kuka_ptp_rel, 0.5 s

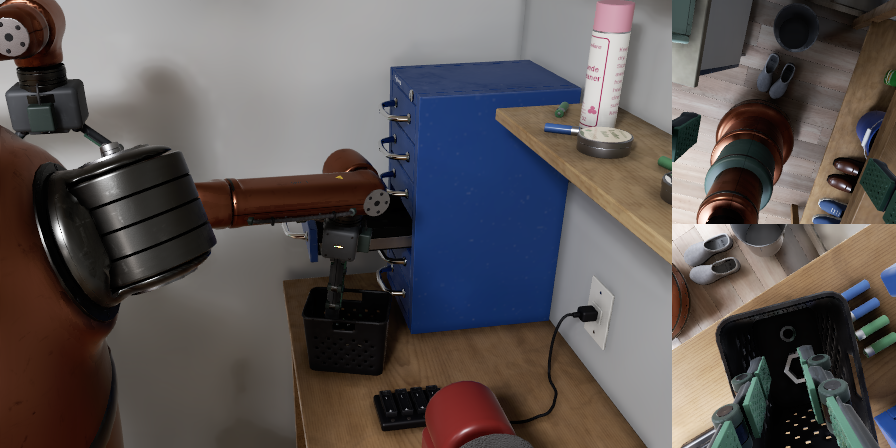R joints 72 0 107 83 117 88 -148, 593 -479 130, 7 11 -99, 96 -29 4, 30. L joints 94 29 -67 101 98 -95 91, 507 -65 408, 0 0 -100, 0 -100 0, 138. Torso joints 604. Camera -489 -337 823, 89 -12 -44, -14 -99 -2

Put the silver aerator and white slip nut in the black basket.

R: PTP_REL {A1 5.67, A2 0.01, A3 -3.56, A4 9.23, A5 -5.84, A6 7.58, A7 -5.34}
R: GRIP(69.8)
L: PTP_REL {A1 0.03, A2 -0.03, A3 0.01, A4 -0.09, A5 0.03, A6 -0.03, A7 -0.05}
